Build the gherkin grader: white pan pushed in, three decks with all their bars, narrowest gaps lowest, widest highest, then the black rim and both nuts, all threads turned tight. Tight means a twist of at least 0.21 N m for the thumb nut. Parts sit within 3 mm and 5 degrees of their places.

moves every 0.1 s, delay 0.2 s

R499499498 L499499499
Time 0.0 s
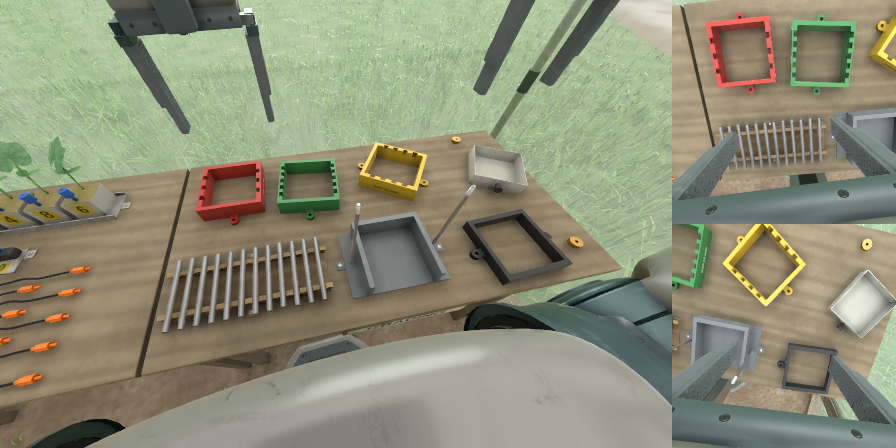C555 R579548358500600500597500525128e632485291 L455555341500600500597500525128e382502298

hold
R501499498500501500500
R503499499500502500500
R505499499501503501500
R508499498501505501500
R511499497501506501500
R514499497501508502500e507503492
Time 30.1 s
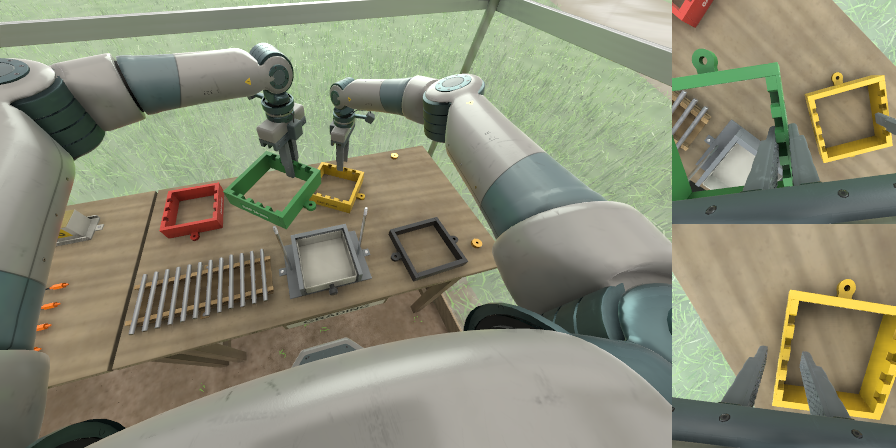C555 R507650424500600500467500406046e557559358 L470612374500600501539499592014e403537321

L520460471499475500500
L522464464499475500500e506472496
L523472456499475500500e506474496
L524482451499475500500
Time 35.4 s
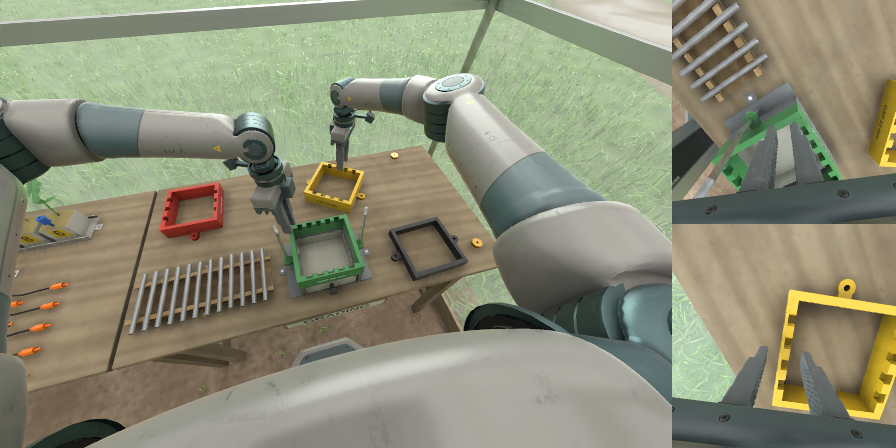C555 R507649424500600500467500406046e557558358 L465631335509599492523506597019e382545311

L463515477497524495500
L463515477497523495500
L463515477497523495500
L462515477497524496500
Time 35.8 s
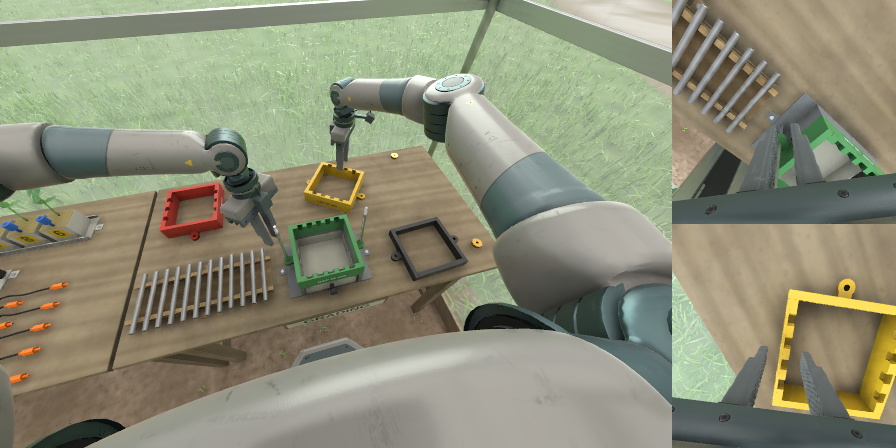C555 R507650424500600500467500406046e557559358 L454636328512598486548507588019e371550303

L462514477497524496500
L462515477497524495500
L462514477497524495500
L462514477497524495500e481509476
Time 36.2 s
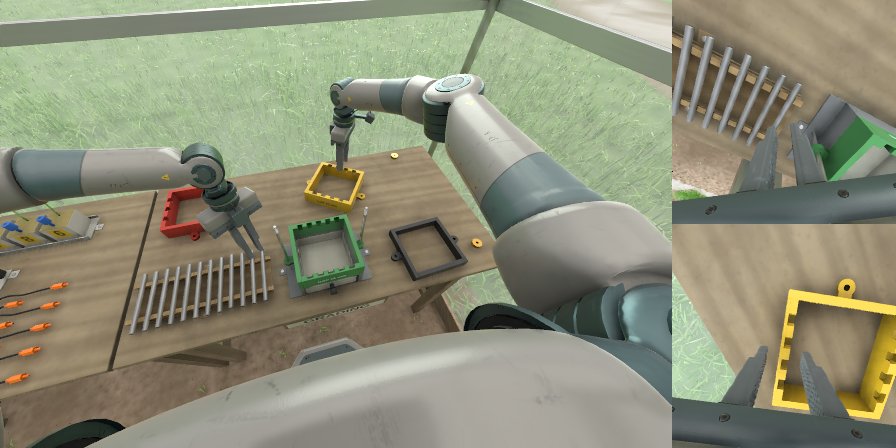C555 R507650424500600500467500406046e557559358 L443641322512597480567507574019e364553296

L462514477497524495500e482505477
Re492501500 L462515478497524495500e483507478
L462515478497524495500e485509478
L463516478497523496500e486508479
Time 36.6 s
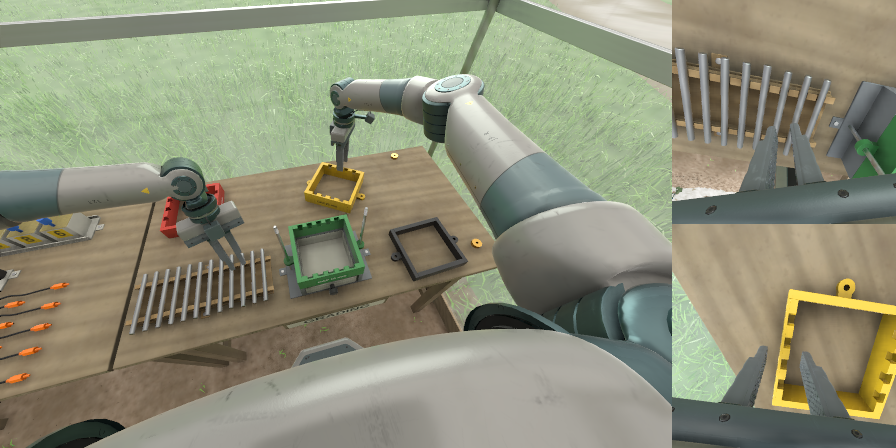C555 R507650424500600500467500406046e557559358 L431645315512596474584504554019e357556287

L464518479498521496500
L472520483498516497500
L485521490499510498500
L495523496
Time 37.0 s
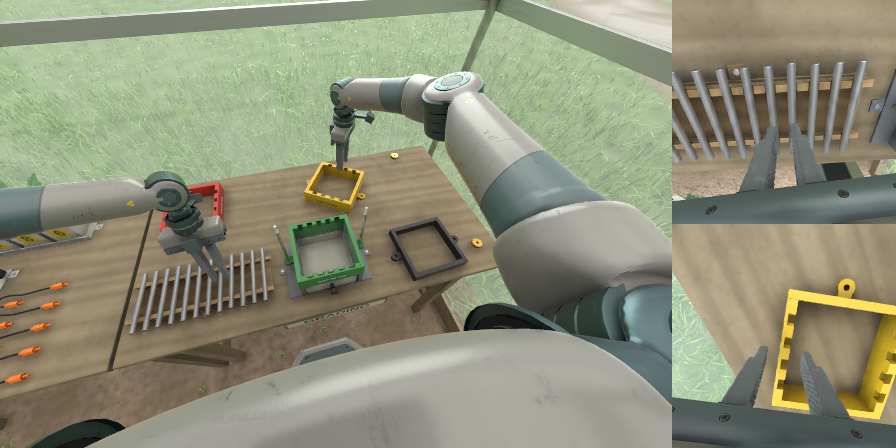C555 R507650424500600500467500406046e557558358 L418652308510594468596500529019e350559278

L500525499
L501522500
L501514499
hold
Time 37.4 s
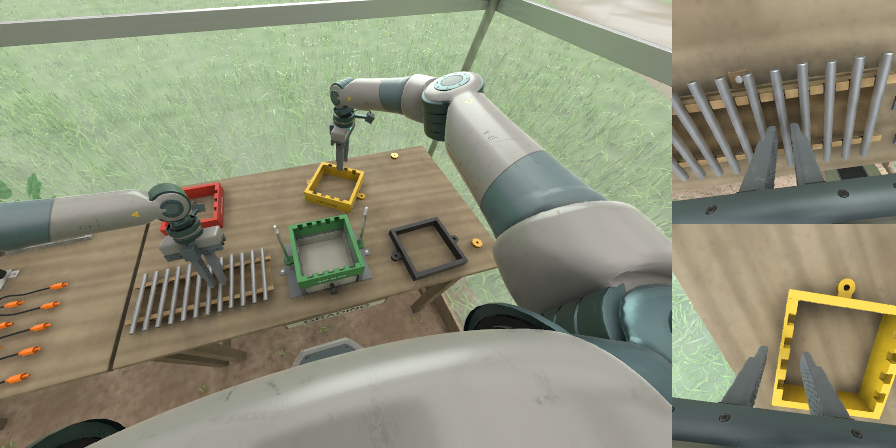C555 R507650424500600500467500406046e557558358 L416660307509594467597499525019e351563278

hold
hold
hold
hold
hold
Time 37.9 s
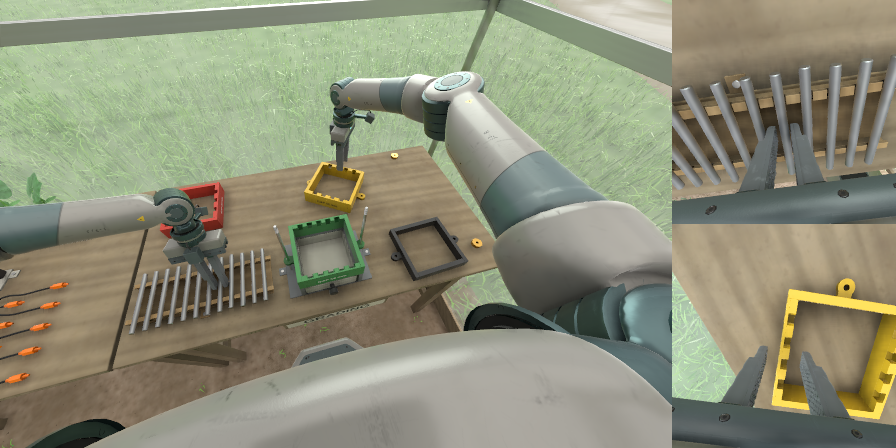C555 R507650424500600500467500406046e557558358 L416661307509594467597499525019e351564278

L502499500
hold
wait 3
L501499499500500500481
hold
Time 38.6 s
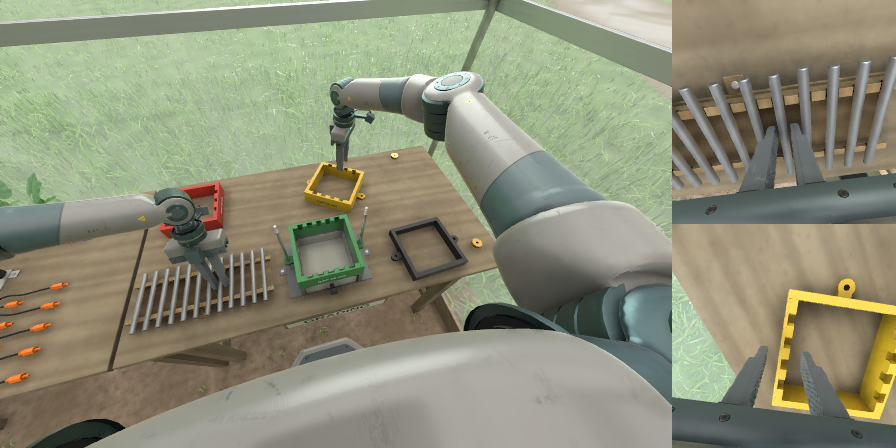C555 R507650424500600500467500406046e557558358 L417661307509594467597499525019e351564278

hold
hold
L501490499
L501475499
L507464507
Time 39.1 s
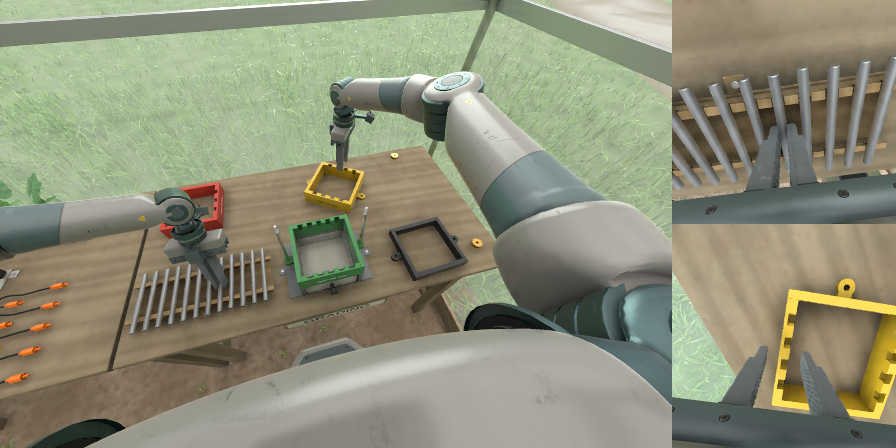C555 R507650424500600500467500406046e557558358 L417661307509594467597499525011e351564278

L520462521e513481523
L532466534e526485539
L542472544e536489549
L546476548e541490551
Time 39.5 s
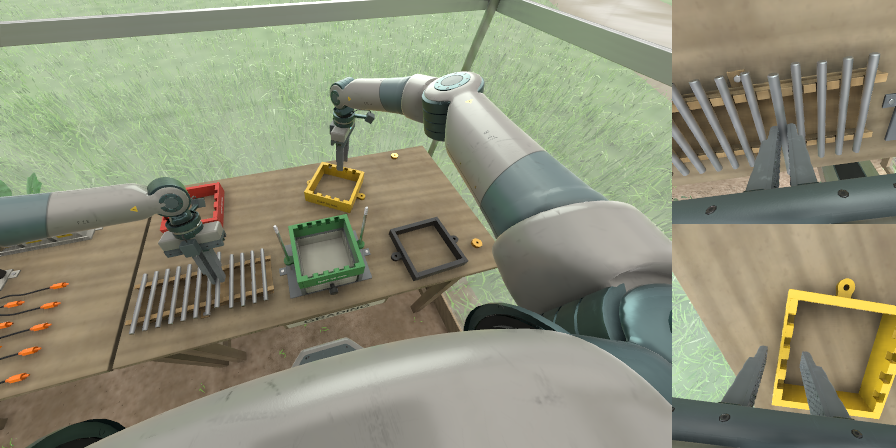C555 R507649424500600500467500406046e557558359 L419653310509594467597499525011e352560280

L548478550e544492550
L548478550
L548478550
L550478548
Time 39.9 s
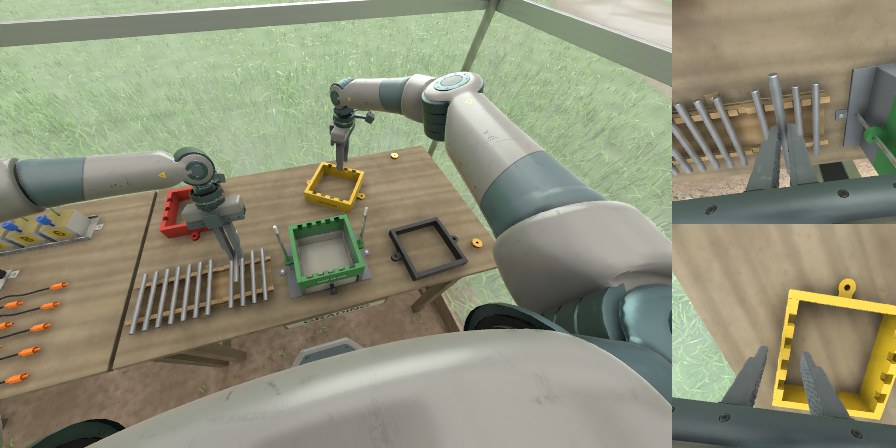C555 R507650424500600500467500406046e557558358 L432645324509594466597500525011e363556295

L553479545
L558480536
L563482524
L567485509e552495529
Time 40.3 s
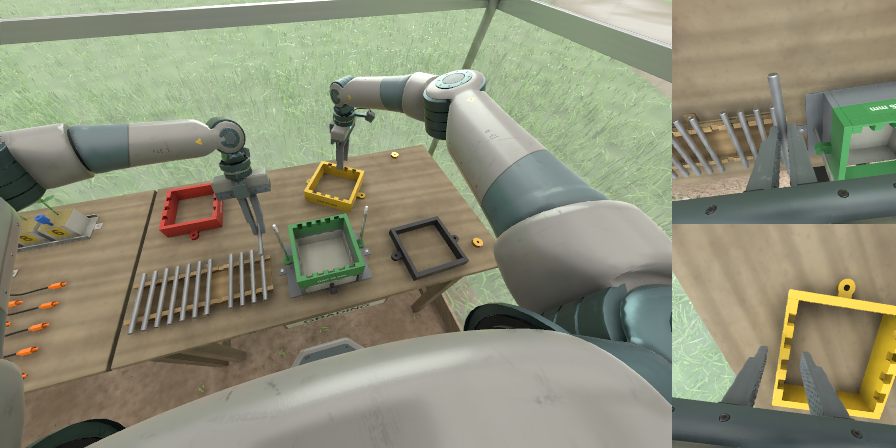C555 R507649424500600500467500406046e557557358 L450636342509594466597500525011e383553312

L569489495501500500500
L569492483
L567494475
L566495471
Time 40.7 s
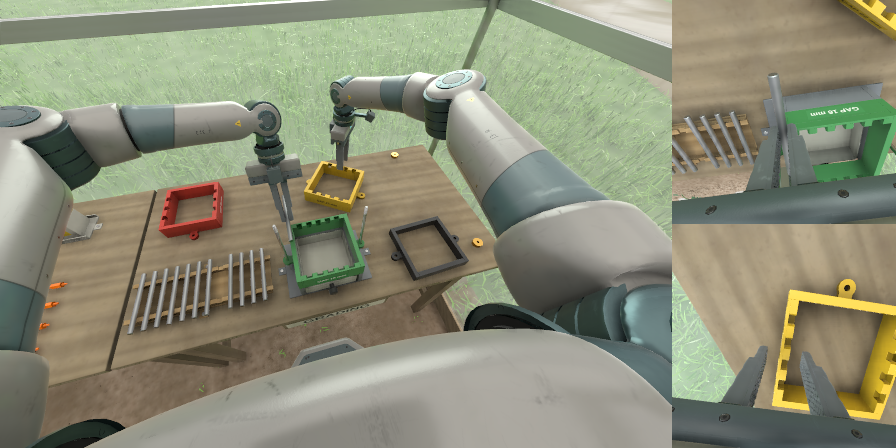C555 R507649424500600500467500406046e557557358 L468632346509594467597500525011e395551318

L566496469
L563498469
L557502472e542502511
L544506478e535506508
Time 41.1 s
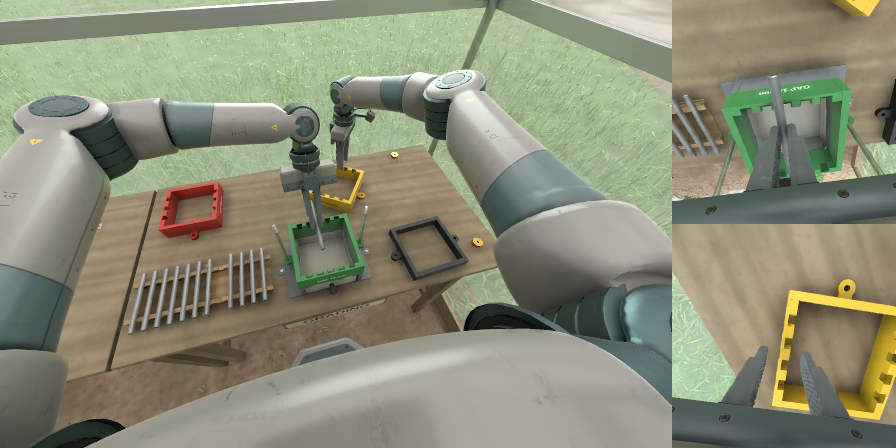C555 R506649424500600500467500406046e557557358 L489631338508594467597500525011e409551324

L526510486e521508504
L511510493
L503507497
L500503498
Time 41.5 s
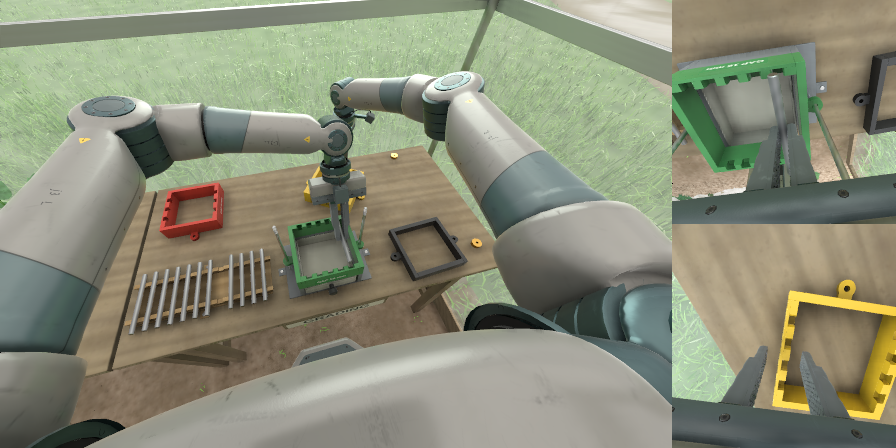C555 R506650424500600500467500406046e556558358 L505635330508594467597500525011e420555327

hold
hold
hold
hold
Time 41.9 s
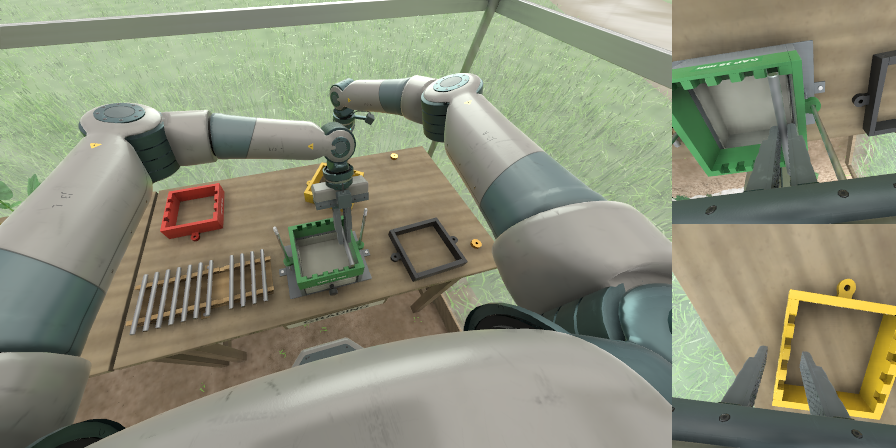C555 R506651424500600500467500406046e556558358 L506636330509594467597500525011e421556327

hold
hold
L498499499
L497499499
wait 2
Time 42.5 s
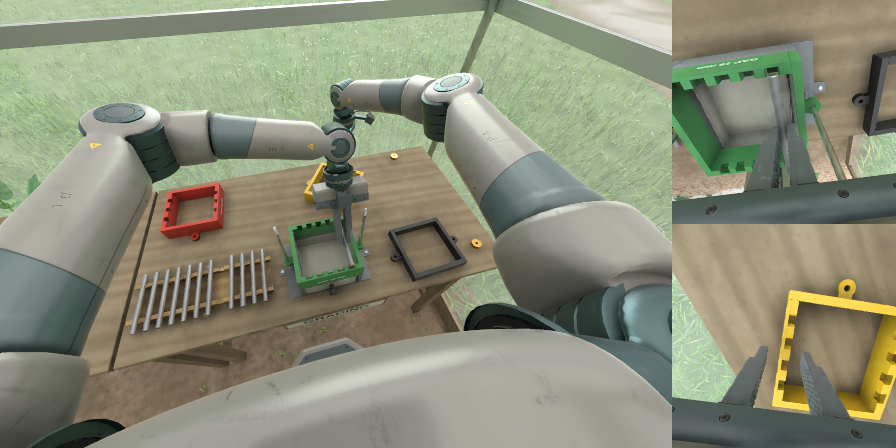C555 R506651424500600500467500406046e556558358 L506636330509594467597500525011e421556327

hold
hold
L500504498
L500510498
L499515498
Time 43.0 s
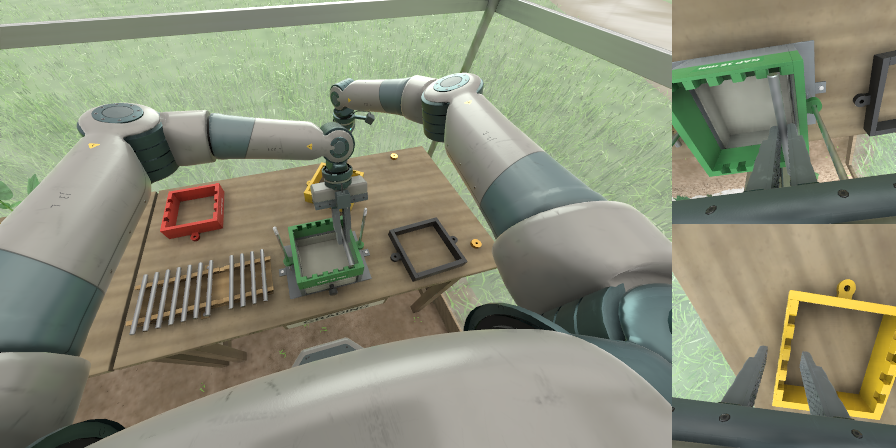C555 R506651424500600500467500406046e556558358 L505637330509594467597500525011e420556327

L499515499
L499510499
hold
hold
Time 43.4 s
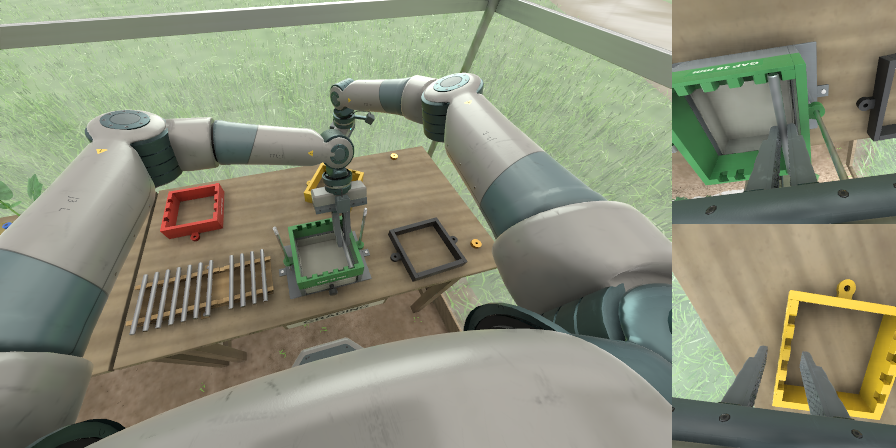C555 R506651424500600500467500406046e556558358 L505641330509594467597500525011e421559326

hold
hold
L499500499500500501510
L499500499500500501508
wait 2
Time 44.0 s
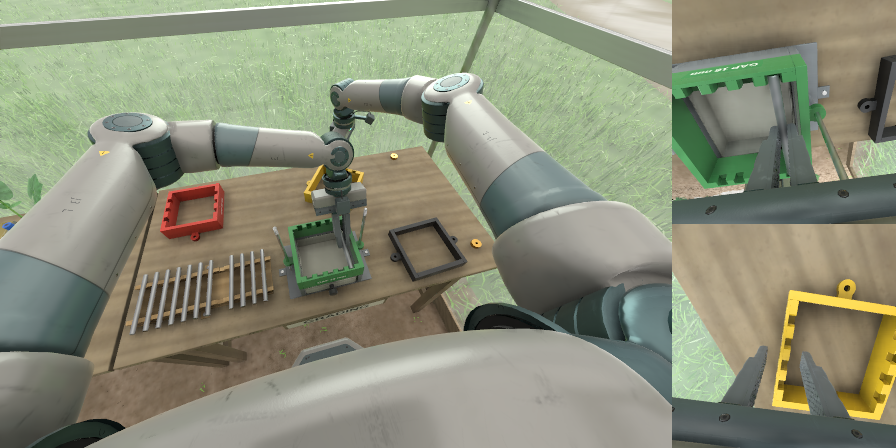C555 R506651424500600500467500406046e556558358 L505642330509594467597500525011e421559326

hold
hold
L500490498
L500474498
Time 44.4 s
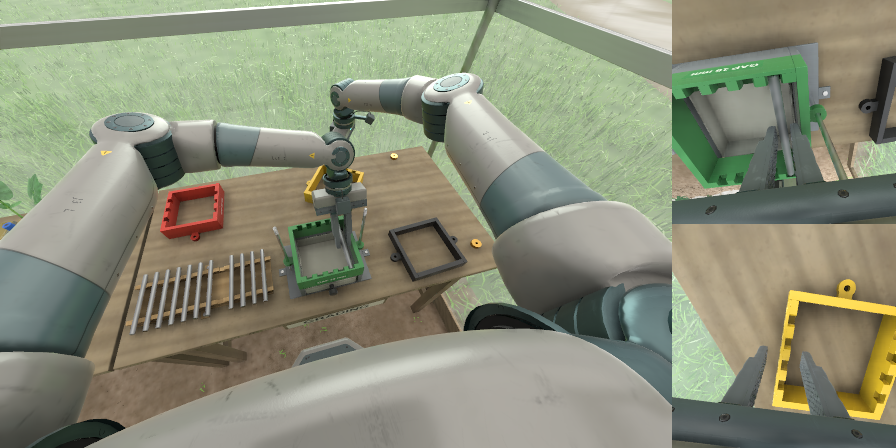C555 R506651424500600500467500406046e556558358 L505642330508594467597501525019e421559327

L489465499
L470467499
L450477499
L437486499e444489484
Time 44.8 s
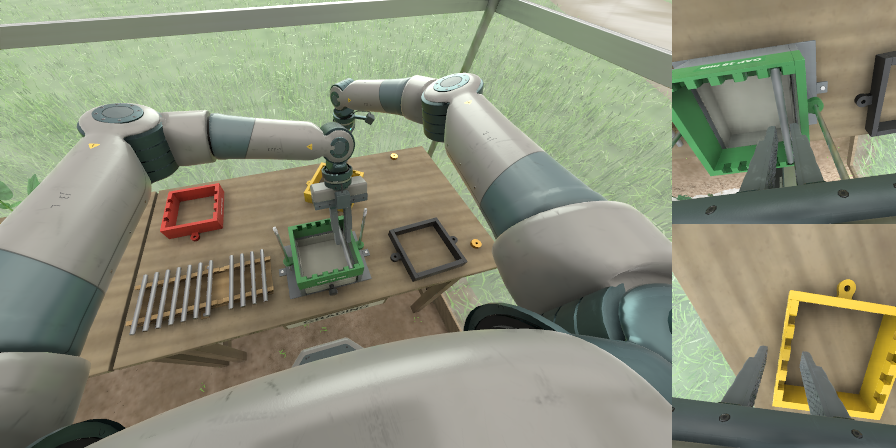C555 R506651424500600500467500406046e556558358 L504635330508594467597501525019e420556327

L432492499e440493480
L430495499e442494477
L431499496e442498474
L431504493e444500471
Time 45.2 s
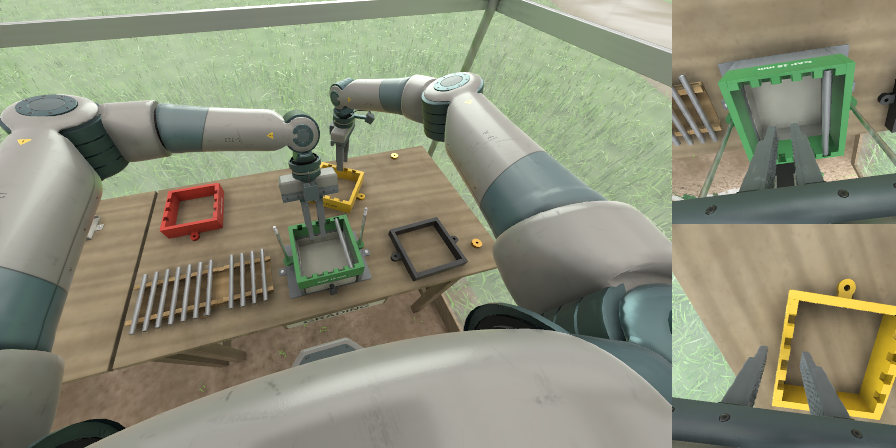C555 R507650424500600500467500406046e557558358 L482630330509594467597500525019e400550320

L434513488e447505470
L439523481
L447533475
L457541470
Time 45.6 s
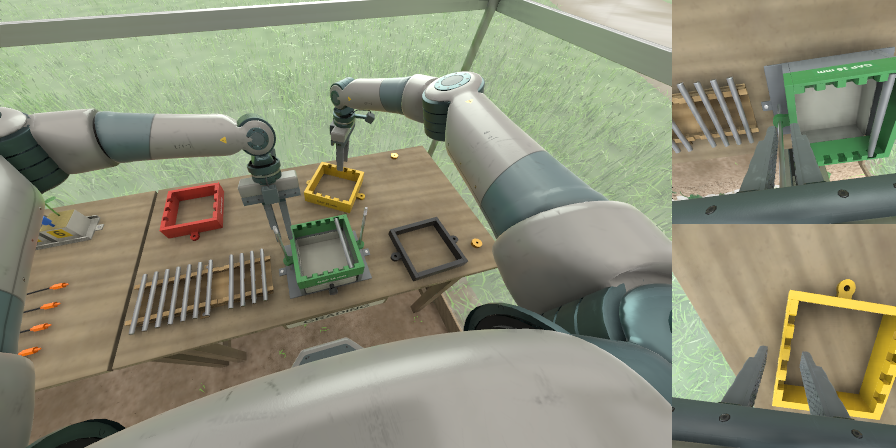C555 R507650424500600500467500406046e557558358 L463632328509594467597500525019e386549313

L466546467
L474546468
L482542475
L491535486e495519493
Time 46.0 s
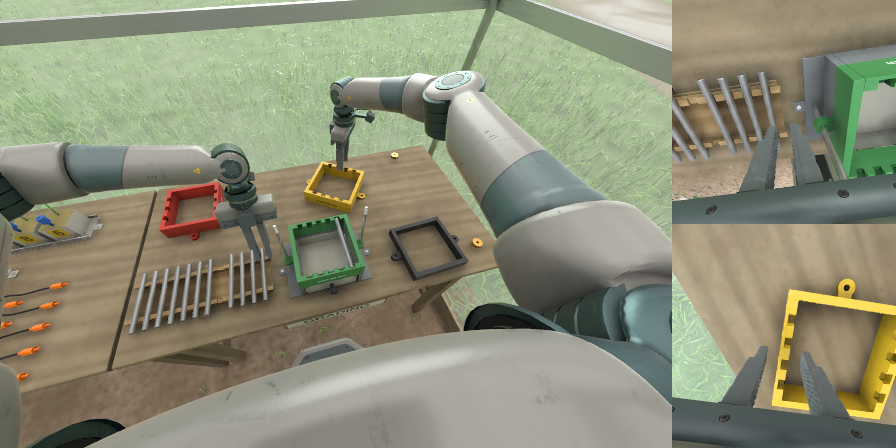C555 R507649424500600500467500406046e557557358 L449646318508594467597500525019e371558302

L497529494
L500527499
L501522499
L501514499
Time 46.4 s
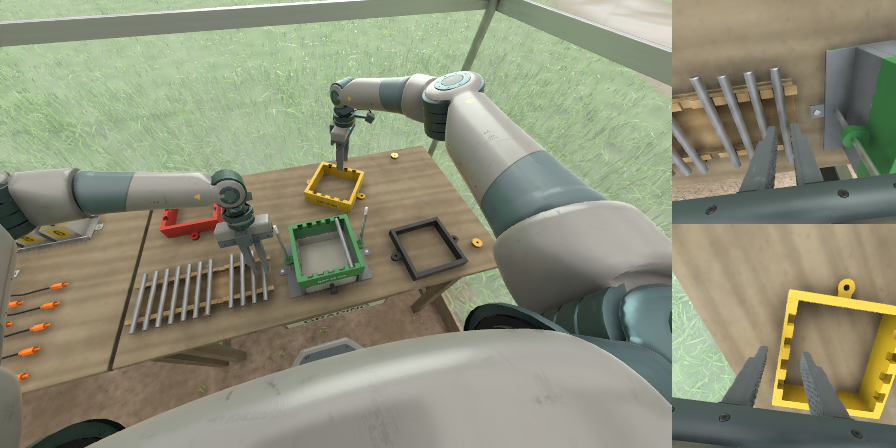C555 R507650424500600500467500406046e557558358 L446657315508594467597501525019e370564301

hold
hold
hold
hold
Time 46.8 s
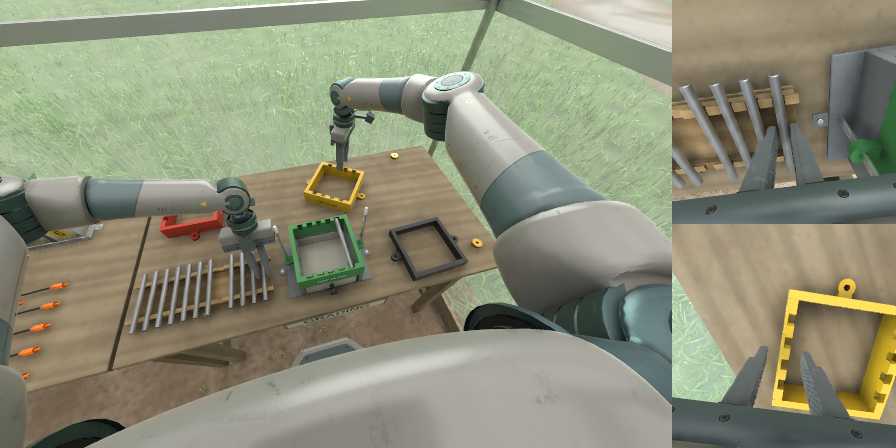C555 R507650424500600500467500406046e557558358 L446661315508594467597501525019e371567301

L500499499
hold
L501499499
hold
hold
L501499499500500500481
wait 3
